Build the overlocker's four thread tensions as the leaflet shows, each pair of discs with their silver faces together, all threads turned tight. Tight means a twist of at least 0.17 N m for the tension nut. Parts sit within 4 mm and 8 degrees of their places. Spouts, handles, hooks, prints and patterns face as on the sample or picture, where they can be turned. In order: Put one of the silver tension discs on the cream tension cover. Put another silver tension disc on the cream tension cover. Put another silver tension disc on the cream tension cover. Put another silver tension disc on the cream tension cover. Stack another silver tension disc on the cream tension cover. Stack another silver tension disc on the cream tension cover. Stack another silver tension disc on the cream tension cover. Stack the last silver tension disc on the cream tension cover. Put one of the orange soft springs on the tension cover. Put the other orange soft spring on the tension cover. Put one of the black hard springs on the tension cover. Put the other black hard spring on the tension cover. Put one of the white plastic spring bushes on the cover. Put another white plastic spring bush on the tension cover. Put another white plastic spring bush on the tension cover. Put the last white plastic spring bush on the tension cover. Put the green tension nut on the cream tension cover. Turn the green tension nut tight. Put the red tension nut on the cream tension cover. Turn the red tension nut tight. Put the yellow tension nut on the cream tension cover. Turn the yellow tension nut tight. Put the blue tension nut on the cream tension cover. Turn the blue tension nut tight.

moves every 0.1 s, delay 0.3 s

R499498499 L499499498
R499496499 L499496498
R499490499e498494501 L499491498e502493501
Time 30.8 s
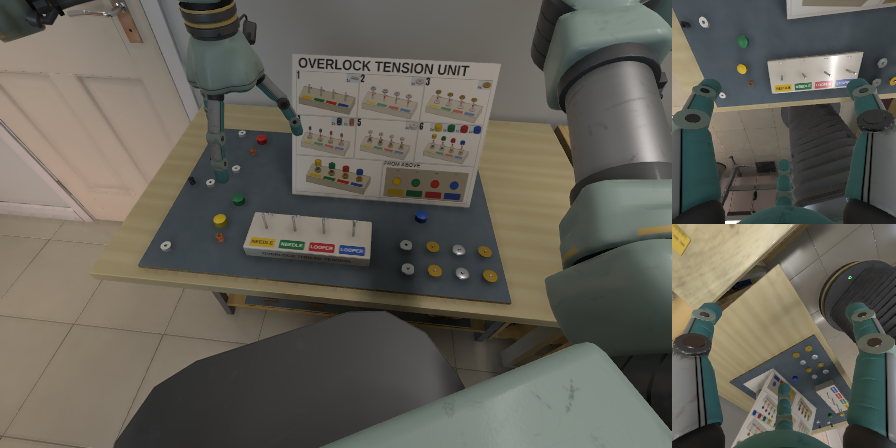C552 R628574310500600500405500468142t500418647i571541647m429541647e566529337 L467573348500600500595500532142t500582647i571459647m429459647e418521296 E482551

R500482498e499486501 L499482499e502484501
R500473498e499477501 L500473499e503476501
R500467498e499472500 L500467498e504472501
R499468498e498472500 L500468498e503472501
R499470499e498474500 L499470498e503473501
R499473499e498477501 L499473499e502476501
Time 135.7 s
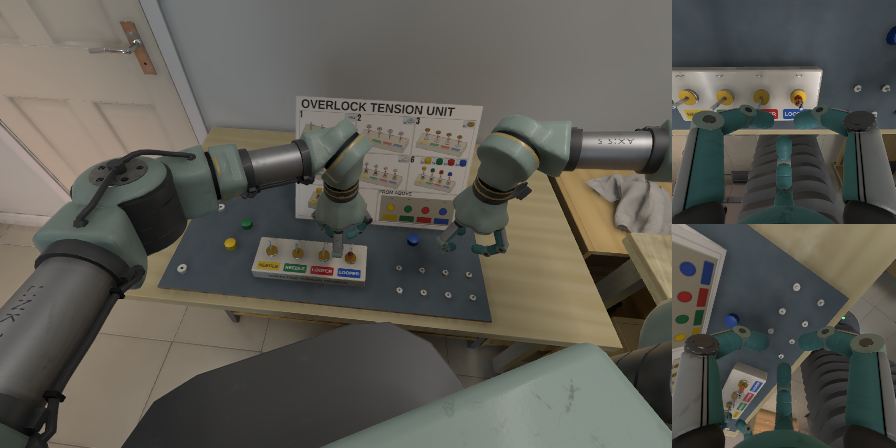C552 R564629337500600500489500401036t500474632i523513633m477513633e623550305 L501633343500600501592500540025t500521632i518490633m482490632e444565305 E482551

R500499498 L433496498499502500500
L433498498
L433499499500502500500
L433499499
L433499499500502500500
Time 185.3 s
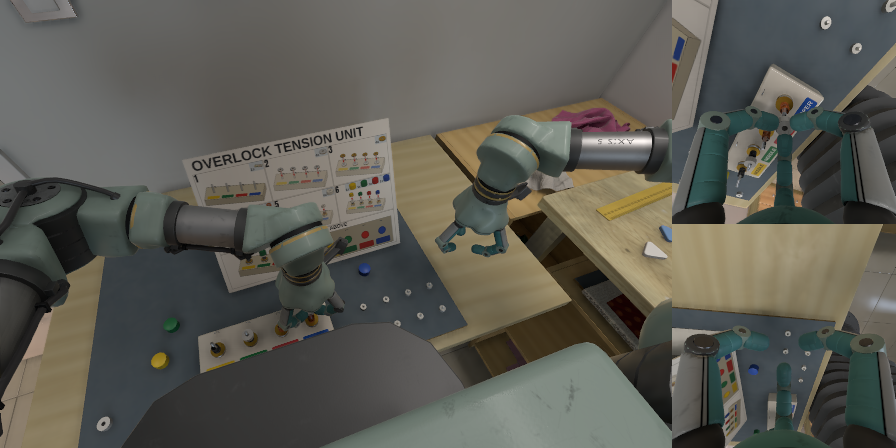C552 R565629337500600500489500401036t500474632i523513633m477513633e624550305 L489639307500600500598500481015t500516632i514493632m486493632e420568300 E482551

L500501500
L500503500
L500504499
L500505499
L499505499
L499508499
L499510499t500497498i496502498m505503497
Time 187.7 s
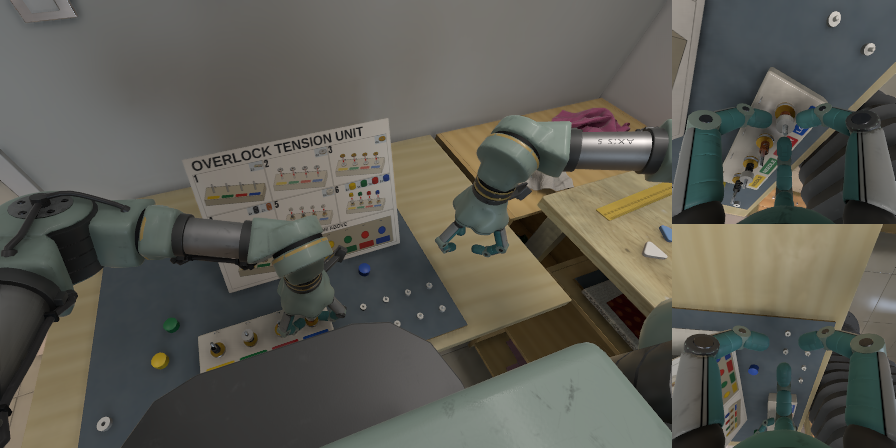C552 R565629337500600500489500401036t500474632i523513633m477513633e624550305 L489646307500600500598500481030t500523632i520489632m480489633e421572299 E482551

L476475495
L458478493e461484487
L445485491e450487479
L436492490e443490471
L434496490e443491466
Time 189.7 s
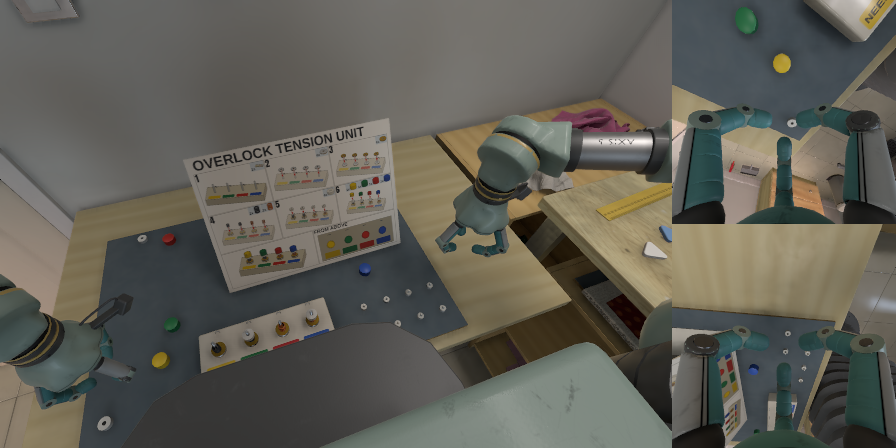C552 R565629338500600500489500401036t500474632i523513633m477513633e625551305 L406638275500600501598500481030t500523632i520489632m480489633e359555228 E482551

L495523489
L499513496
hold
hold
hold
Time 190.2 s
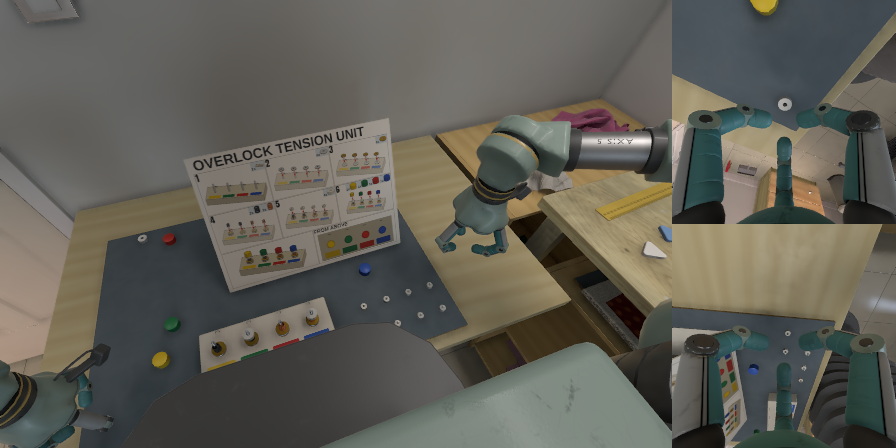C552 R565629338500600500489500401036t500474632i523513633m477513633e624551306 L401648265500600500598500481030t500523632i520489632m480489633e358559218 E482551

hold
hold
L501499500
hold
L501499500
hold
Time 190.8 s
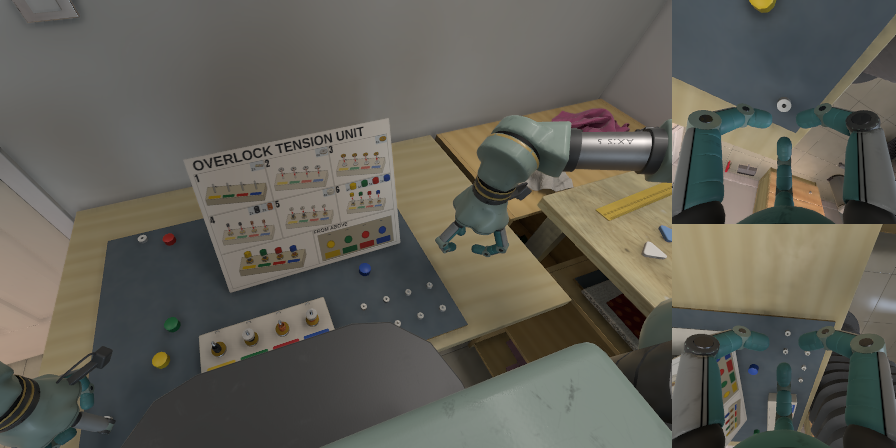C552 R565629338500600500489500401036t500474632i523513633m477513633e624551306 L401649264500600500598500481030t500523632i520489632m480489633e358559218 E482551

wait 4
L500503499
L500507499
L500516499
L500522499
L500525500
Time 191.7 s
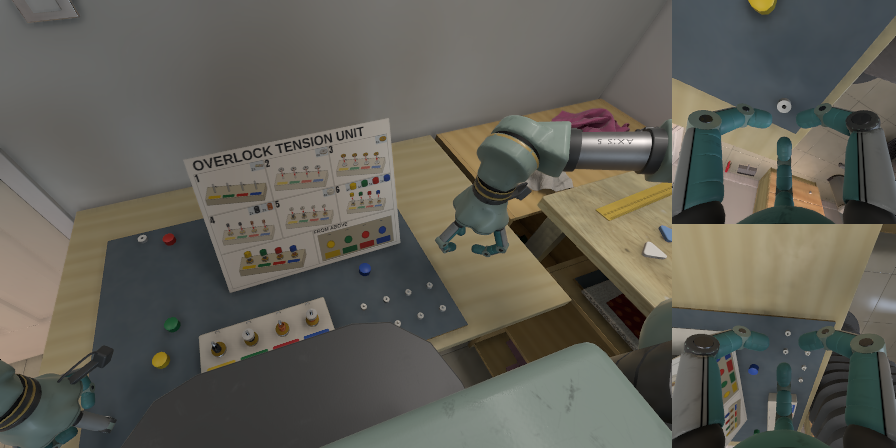C552 R565629338500600500489500401036t500474632i523513633m477513633e624550306 L401649265500600500598500481030t500523632i520489632m480489633e358559219 E482551

L500522499t500495500i497502500m504502500
L500516499t500494500i496502500
L501510499i496502500m504502500
L501505499t500496500i496502500m505502500
Lt500497500i496502500m504502500
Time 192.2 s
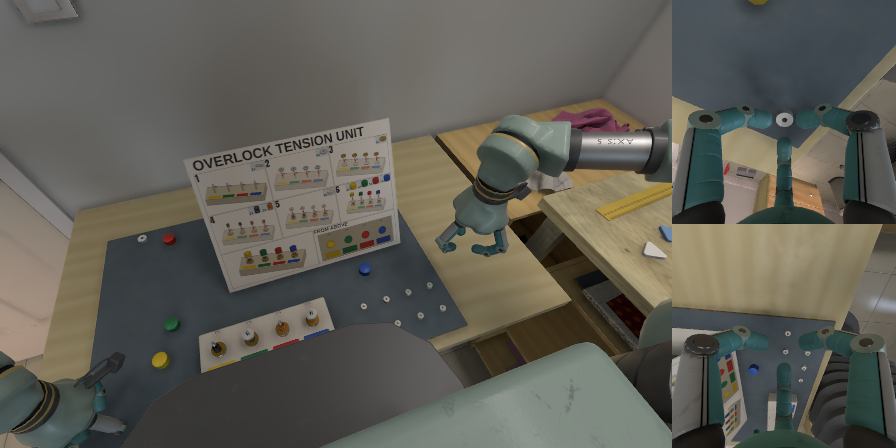C552 R565629338500600500489500401036t500474632i523513633m477513633e624551306 L401658265500600500598500481029t500522632i520489632m480489633e359563222 E482551

Lt500497500i496502500m504503500
Lt500501500i499500500m501501500
Lt500499498i497502497m504502497
Lt500497497i494503496m506503495
Lt500495497i493504495m507504495
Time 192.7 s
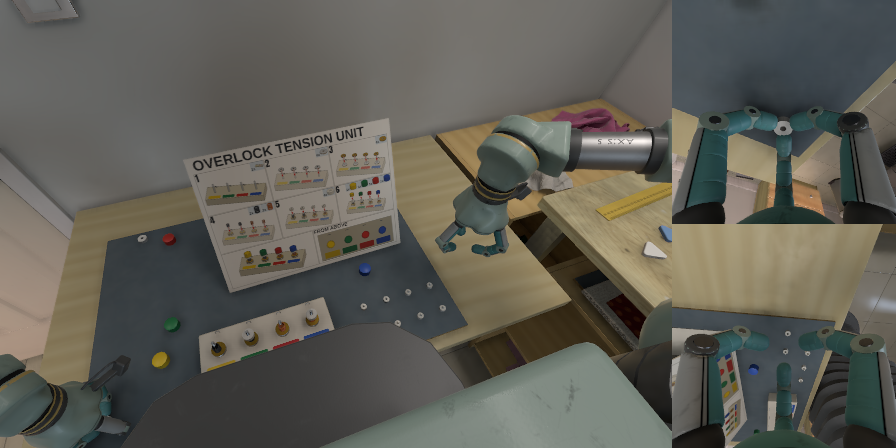C552 R565629338500600500489500401036t500474632i523513633m477513633e624550306 L401661265500600500598500481017t500516633i514492633m486492633e359565223 E482551

Li494503496
hold
hold
L500495499
L500491500
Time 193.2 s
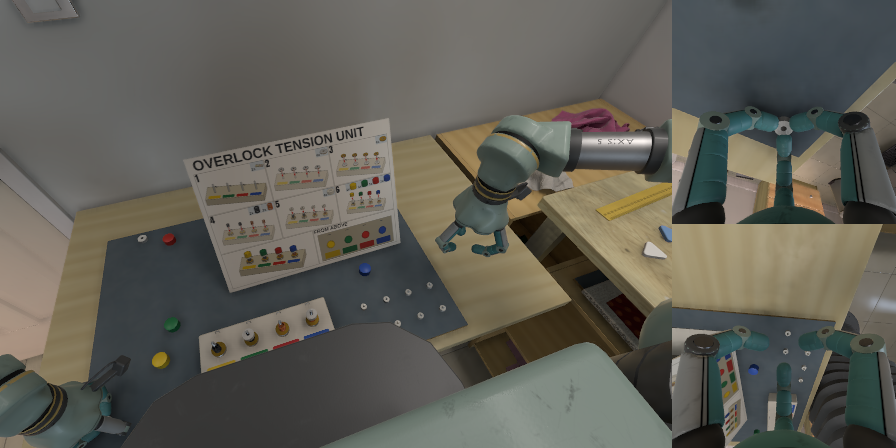C552 R565629338500600500489500401036t500474632i523513633m477513633e624551306 L401661265500600500598500481015t500515632i514492632m486492632e359565223 E482551

L501481500
L504472501
L512460505
L521454510e498483514
L532455516e502486533
L542463521e507491552
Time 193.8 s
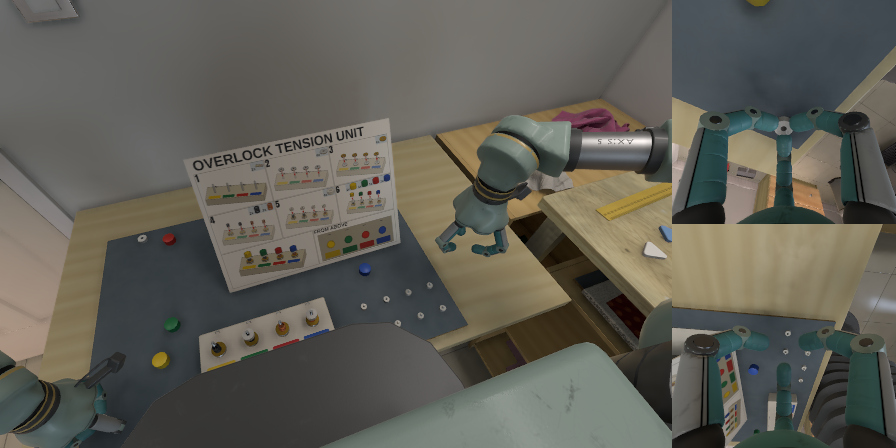C552 R565629338500600500489500401036t500474632i523513633m477513633e625550305 L402656265500600500598500481015t500515632i514492632m486492632e359563221 E482551

L550473525e512497565
L554483526
L556490527
L557495527
L557497528500500499500
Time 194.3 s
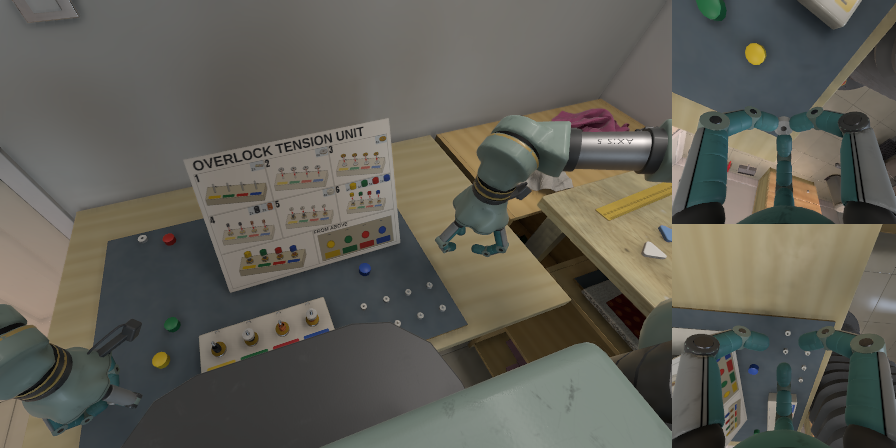C552 R565629338500600500489500401036t500474632i523513633m477513633e624550306 L418638274500600500598500481015t500515632i514492632m486492632e362558243 E482551

L557499528
L557499528
L556500528
L556500528
L555501527
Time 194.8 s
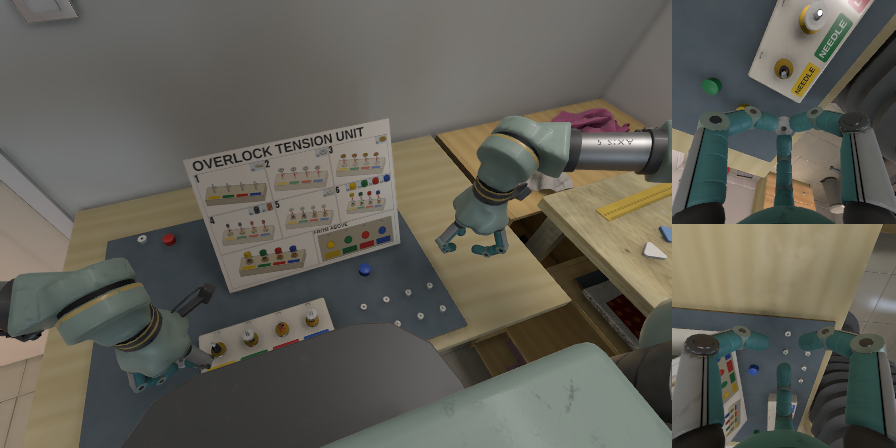C552 R565630338500600500489500401036t500474632i523513633m477513633e624551305 L441636285500600500598500481015t500515632i514492632m486492632e375562268 E482551

L552503525
L546504522
L533505516
L521506510
L509504504
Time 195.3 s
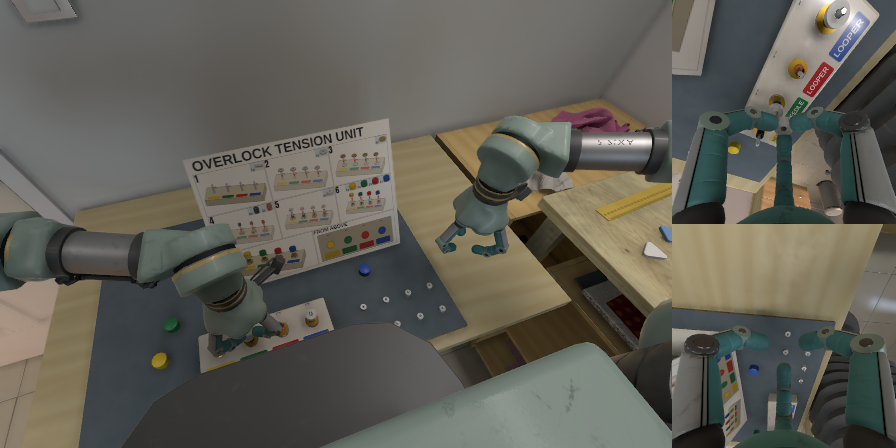C552 R565630337500600500489500401036t500474632i523513633m477513633e624550305 L466637298500600500598500481015t500515632i514492632m486492632e397566289 E482551

L503502500
hold
hold
hold
hold
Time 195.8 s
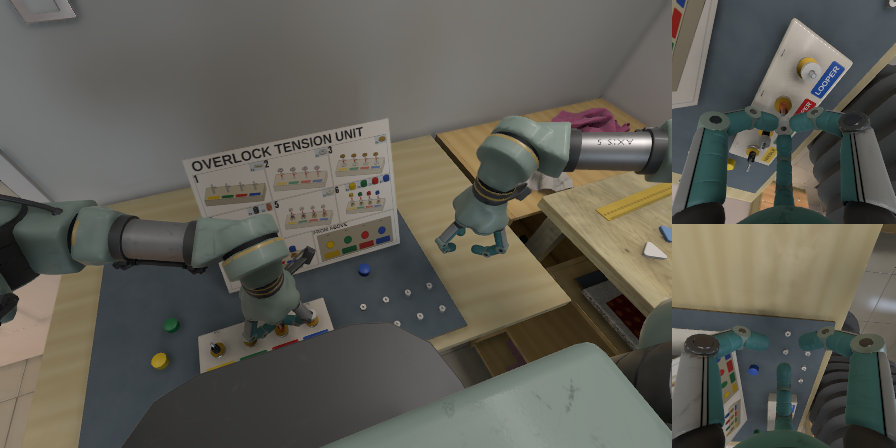C552 R565630337500600500489500401036t500474632i523513633m477513633e624550305 L475640303500600500598500481015t500515632i514492632m486492632e407569294 E482551

hold
hold
L498499499
hold
hold
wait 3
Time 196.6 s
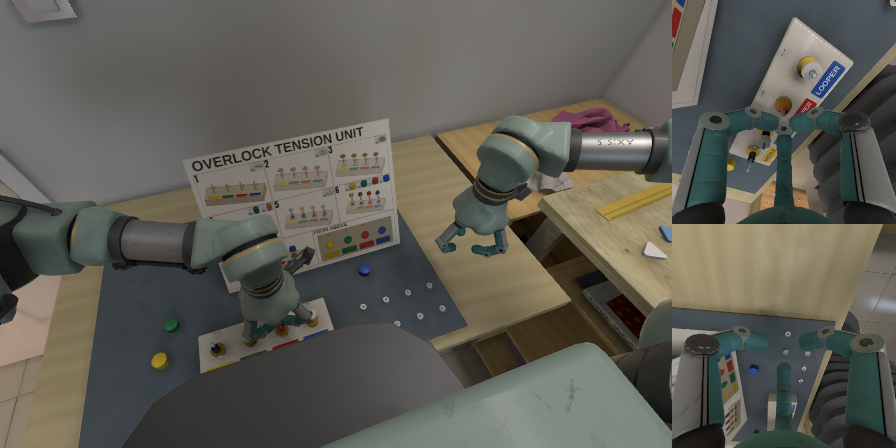C552 R565630337500600500489500401036t500474632i523513633m477513633e624550305 L475640303500600500598500481015t500515632i514492632m486492632e406569294 E482551

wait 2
L499501499
L499503499
L499504498
L500505498
L500506499
L500508499
L499510499t500498499i495503497m505503497
L499510498t500499500i498501499m502501499
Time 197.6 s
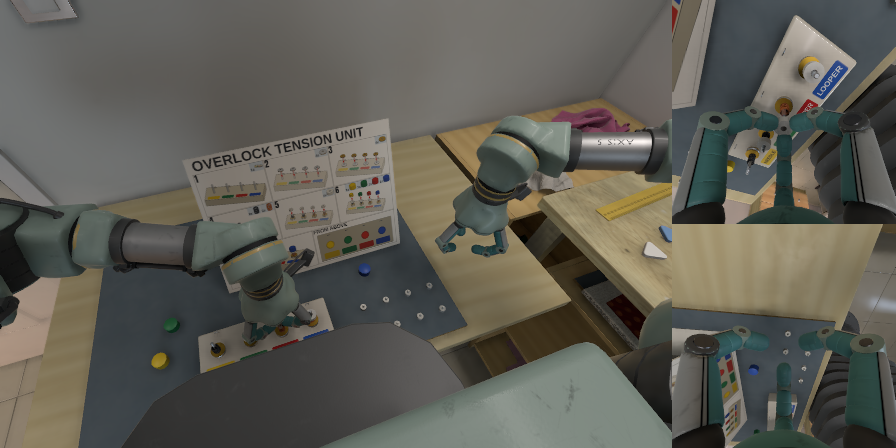C552 R565630337500600500489500401036t500474632i523513633m477513633e624550305 L475642302500600500598500481015t500515632i514492632m486492632e407570294 E482551

L499509498t500501500i501500500m499500500
Lt500502500i502499500m498499500
Lt500503500i503498500m497498500
Lt500504500i504497500m496498500
L500499499t500505500i504497500m496497500
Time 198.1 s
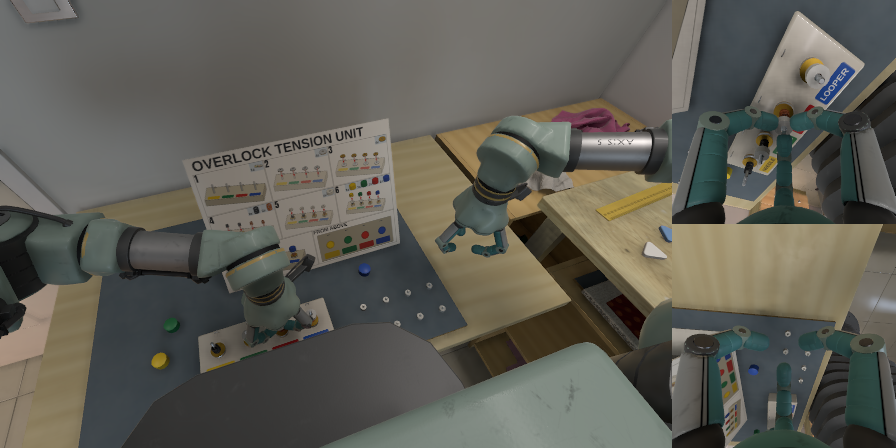C552 R565630337500600500489500401036t500474632i523513633m477513633e624550305 L475646302500600500598500481017t500517632i515492632m485492632e407573293 E482551

Lm497498500
Lm498498500
hold
R496498499 L499495499
R490498498500498500500 L499489499
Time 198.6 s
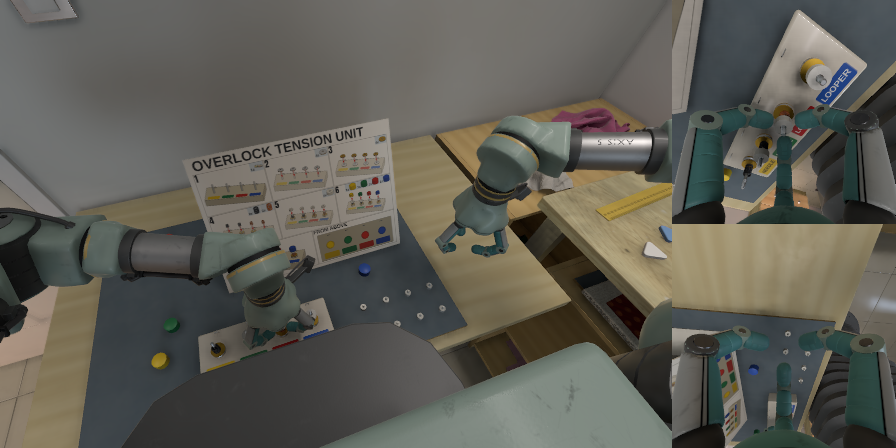C552 R565630337500600500489500401036t500474632i523513633m477513633e624550305 L475647302500600500598500481029t500523632i520489632m480489632e407573293 E482551

R477498497500496500500 L496479498
R462499497500494500500 L491468496500498500500
R448499496500492500500 L479463491500496500500
R438499496500490500500 L463465485500493500500
R433498495500489500500 L449473480500491500500
R431498495500489500500e442500543 L441482477500490500500
